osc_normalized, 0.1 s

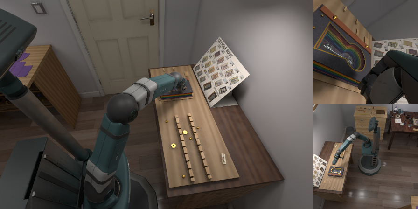R 533 468 104, 25 -9 -97, 46 89 4, 0, tips 21 44 80, 17 48 125, 6 44 75. Base. Camera 268 -174 811, 9 63 -77, 99 -17 -2

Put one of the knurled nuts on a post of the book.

[-0.009, -0.144, -0.007, 0.018, 0.033, -0.090, 1.00, 0.000, 0.000, 0.000, 0.000, 0.000, 0.000, 0.000, 0.000, 0.000, 0.000, 0.000, 0.000]
